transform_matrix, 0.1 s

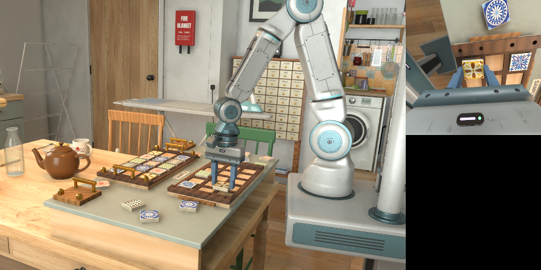R 361 63 161, 0 0 -100, 98 -22 0, 47. Base. Camera 201 1093 556, 21 -95 -23, -97 -23 4
matrix: 0.217 0.976 0.004 0.361 0.976 -0.217 0.000 0.063 0.000 0.004 -1.000 0.161; gripper: 0.047
base: 0.000 0.000 0.000

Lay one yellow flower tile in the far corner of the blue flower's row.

matrix: 0.199 0.980 -0.003 0.357 0.980 -0.199 -0.003 0.063 -0.003 -0.002 -1.000 0.158; gripper: 0.038
